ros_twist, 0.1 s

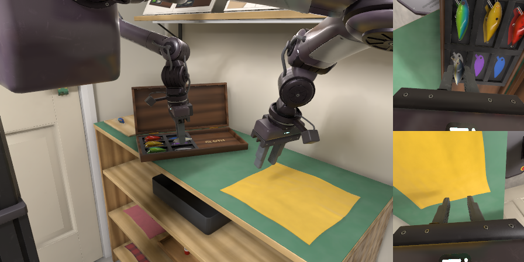R 428 -250 890, 9 28 -96, -95 32 0, 34. L 437 73 853, 7 -4 -100, 49 87 0, 20. Base. Camera -128 -548 1202, 67 65 -36, 70 -71 1

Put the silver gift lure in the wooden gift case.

right_twist: {linear: {x: 0.000, y: 0.000, z: 0.000}, angular: {x: 0.00, y: 0.00, z: 0.00}}
right_gripper: {position: 0.034}
left_twist: {linear: {x: 0.001, y: -0.001, z: -0.043}, angular: {x: 0.00, y: 0.00, z: 0.00}}
left_gripper: {position: 0.017}
cmd_vel: {linear: {x: 0.000, y: 0.000}, angular: {z: 0.00}}
